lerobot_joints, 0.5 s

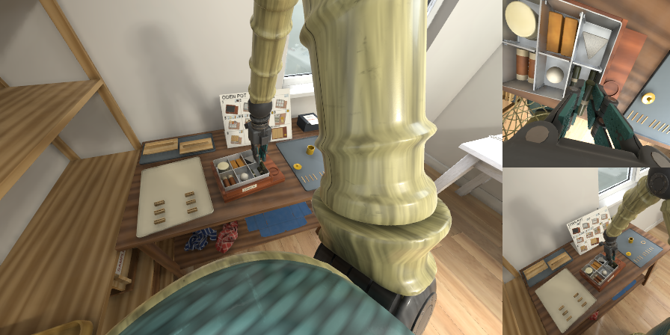R joints 152 3 -18 125 10 -31 -17, 564 -373 154, -5 0 -100, -16 -99 1, 16. Torso joints 582. Head -33 46. Camera 117 -44 652, 59 -38 -72, -54 -84 0
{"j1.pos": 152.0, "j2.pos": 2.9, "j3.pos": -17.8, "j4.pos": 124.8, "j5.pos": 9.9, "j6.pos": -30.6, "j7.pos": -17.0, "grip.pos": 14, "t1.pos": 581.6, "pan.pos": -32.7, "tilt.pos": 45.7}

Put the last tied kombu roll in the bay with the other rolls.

{"j1.pos": 150.1, "j2.pos": 3.4, "j3.pos": -16.4, "j4.pos": 124.8, "j5.pos": 10.6, "j6.pos": -28.5, "j7.pos": -16.5, "grip.pos": 13, "t1.pos": 581.6, "pan.pos": -32.5, "tilt.pos": 45.7}
